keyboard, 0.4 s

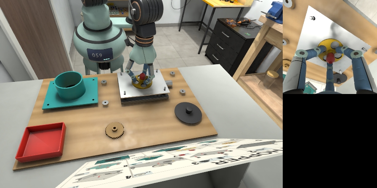R 20 400 489, -1 100 -1, 98 1 19, 35, tips 0 -26 147, 21 14 147, -22 12 147. Base. Camera 470, 3 71 71, 100 -5 0

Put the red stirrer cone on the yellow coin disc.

> a24 r51 s5 l1 z41 thumb 0 -24 0 index 23 11 0 middle -22 13 0
